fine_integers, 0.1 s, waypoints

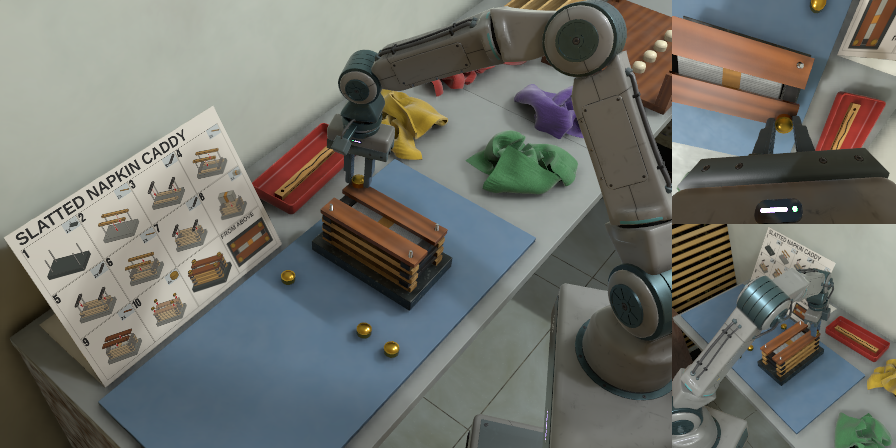R 556 -225 142, 1 1 -100, 100 -9 1, 24. Base. Camera 350 760 1091, 17 -66 -73, -97 -24 0
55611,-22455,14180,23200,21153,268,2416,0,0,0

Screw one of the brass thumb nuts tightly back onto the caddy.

55602,-22464,14080,27695,14954,197,10,-4,-6,7
